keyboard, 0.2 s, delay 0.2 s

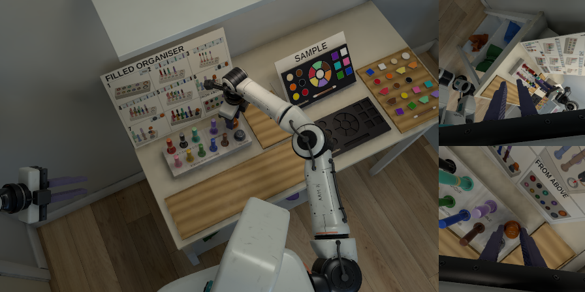R 38 1220 599, 0 100 0, 46 0 89, 37. L -384 1023 307, 52 76 39, 8 -50 86, 23. Base. Camera 1284, -1 92 38, 100 1 0

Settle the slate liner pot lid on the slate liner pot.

R> d2 r13 s5 q4
